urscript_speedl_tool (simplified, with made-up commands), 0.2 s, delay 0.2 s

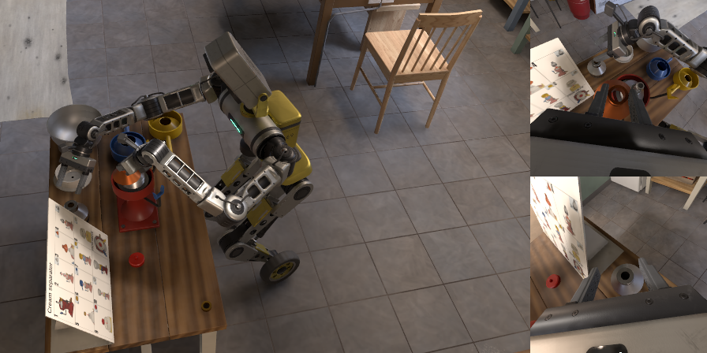R -557 1456 1148, -28 68 -68, -92 0 39, 69. L -335 1271 1111, -56 73 39, 56 0 83, 35. Base. Camera 1643, 7 76 65, 100 -9 0

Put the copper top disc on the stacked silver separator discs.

right: speedl(in_tool([-0.030, 0.004, 0.036, -0.02, -0.04, 0.01]), a=5)
right: rq_move(96)
left: speedl(in_tool([0.041, 0.103, 0.090, -0.06, -0.01, 0.06]), a=5)
left: rq_move(197)
set_base([0.000, 0.000, 0.00])
